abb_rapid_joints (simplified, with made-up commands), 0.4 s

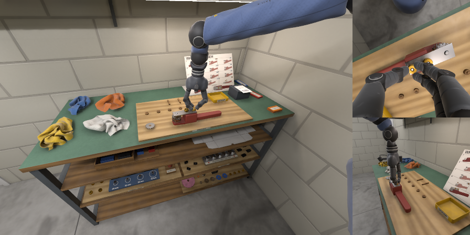R joints 128 32 -125 104 -69 27 87, 765 -192 108, 1 0 -100, 32 95 0, 9, tips 0 -16 176, 15 16 178, -15 14 177. Torso joints 522. Camera 142 -15 511, 79 -9 -60, -12 -99 0
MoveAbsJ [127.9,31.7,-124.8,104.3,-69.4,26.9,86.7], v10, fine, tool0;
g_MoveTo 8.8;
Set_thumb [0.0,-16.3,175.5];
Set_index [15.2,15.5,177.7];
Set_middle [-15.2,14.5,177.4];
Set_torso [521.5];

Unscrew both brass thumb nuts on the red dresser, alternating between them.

MoveAbsJ [130.5,29.9,-129.3,104.4,-65.2,28.5,43.0], v50, fine, tool0;
g_MoveTo 0.0;
Set_thumb [0.0,-13.2,174.3];
Set_index [15.2,12.5,176.7];
Set_middle [-15.2,13.9,176.7];
Set_torso [519.9];
